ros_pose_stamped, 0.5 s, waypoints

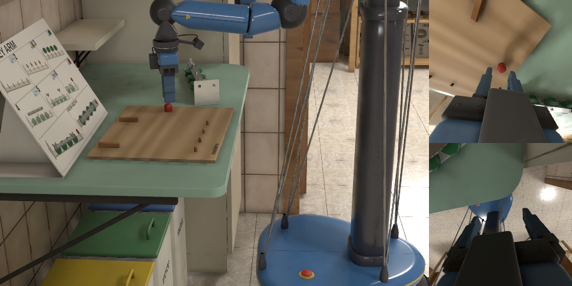R 271 -177 131, 0 0 -100, -4 -100 0, 94. L 468 271 54, 0 0 -100, 25 -97 0, 37. Base. Camera 176 1997 597, 9 -93 -36, -100 -9 -2
right_pose: {position: {x: 0.2714, y: -0.1765, z: 0.1305}, orientation: {x: -1.000, y: 0.020, z: 0.002, w: 0.000}}
right_gripper: {position: 0.0940}
left_pose: {position: {x: 0.4682, y: 0.2711, z: 0.0544}, orientation: {x: 0.992, y: 0.128, z: -0.002, w: 0.002}}
left_gripper: {position: 0.0370}
base: {forward: 0.0000, left: 0.0000, turn_left: 0.000}

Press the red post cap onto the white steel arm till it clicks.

right_pose: {position: {x: 0.2723, y: -0.1768, z: 0.1299}, orientation: {x: -1.000, y: 0.020, z: 0.002, w: 0.000}}
left_pose: {position: {x: 0.4715, y: 0.2691, z: 0.0433}, orientation: {x: 0.992, y: 0.127, z: -0.001, w: 0.001}}
base: {forward: -0.0005, left: -0.0001, turn_left: 0.000}
